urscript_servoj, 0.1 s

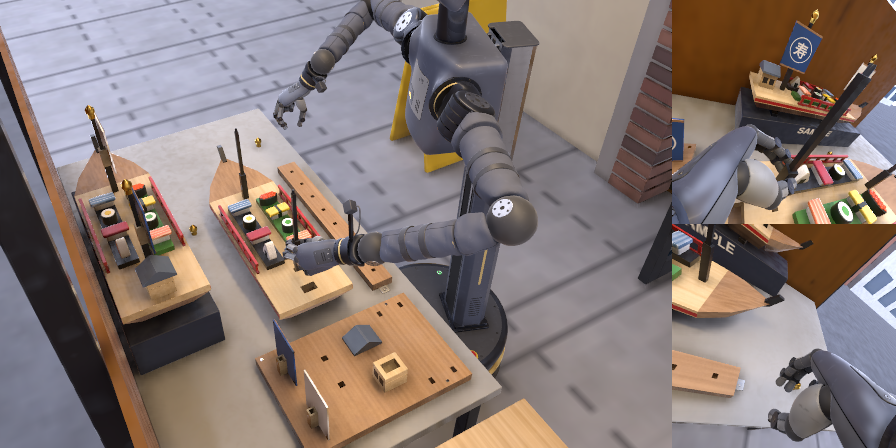R joints 41 80 -63 133 36 -60 65, 430 -300 114, 0 0 -100, 100 0 0, 30, tips 15 24 124, 24 69 125, 6 70 125, -10 40 66, -21 39 60. L joints 113 91 -148 118 101 7 44, 475 299 164, 30 -82 -49, -94 -35 0, 11, tips 15 -34 124, 24 -59 125, 7 -60 125, -11 -43 56, -22 -42 51. Torso joints 725. Base. Camera 532 1384 1205, -10 -73 -67, -99 15 -1
servoj([0.7121, 1.3909, -1.0948, 2.3191, 0.6241, -1.0507, 1.1343]) # right
rq_move(174) # right
set_thumb([0.015, 0.024, 0.124]) # right
set_index([0.024, 0.069, 0.125]) # right
set_middle([0.006, 0.070, 0.125]) # right
set_ring([-0.010, 0.040, 0.066]) # right
set_little([-0.021, 0.039, 0.060]) # right
servoj([1.9777, 1.5876, -2.5818, 2.0669, 1.7589, 0.1282, 0.7645]) # left
rq_move(227) # left
set_thumb([0.015, -0.034, 0.124]) # left
set_index([0.024, -0.059, 0.125]) # left
set_middle([0.007, -0.060, 0.125]) # left
set_ring([-0.011, -0.043, 0.056]) # left
set_little([-0.022, -0.042, 0.051]) # left
set_torso([0.725])
set_base([0.000, 0.000, 0.0000])

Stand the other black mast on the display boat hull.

rq_move(173) # right
set_index([0.024, 0.070, 0.125]) # right
set_ring([-0.011, 0.040, 0.066]) # right
servoj([1.9541, 1.5440, -2.5814, 2.0832, 1.9731, 0.1730, 0.5655]) # left
rq_move(255) # left
set_thumb([0.017, -0.056, 0.116]) # left
set_index([0.021, -0.049, 0.122]) # left
set_middle([0.006, -0.050, 0.120]) # left
set_ring([-0.011, -0.044, 0.055]) # left
set_little([-0.021, -0.041, 0.052]) # left
set_base([0.000, 0.000, 0.0002])
